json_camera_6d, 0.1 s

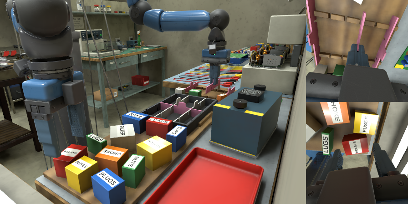R -164 71 405, 3 94 34, -31 33 -89, 64. L 241 -83 841, 3 94 34, 82 17 -55, 2. Base. Camera 281, -3 -94 -34
{"right": {"position": [-0.164, 0.071, 0.405], "rotation": [0.951, 0.078, -0.299, -0.308, 0.329, -0.893], "gripper": 0.064}, "left": {"position": [0.241, -0.083, 0.841], "rotation": [0.573, -0.290, 0.766, 0.819, 0.172, -0.548], "gripper": 0.002}, "base": [0.000, 0.000, 0.000]}

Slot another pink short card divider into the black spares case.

{"right": {"position": [-0.164, 0.071, 0.405], "rotation": [0.951, 0.078, -0.299, -0.308, 0.329, -0.893], "gripper": 0.064}, "left": {"position": [0.231, -0.108, 0.820], "rotation": [0.669, -0.267, 0.694, 0.743, 0.206, -0.637], "gripper": 0.000}, "base": [0.000, 0.000, 0.000]}
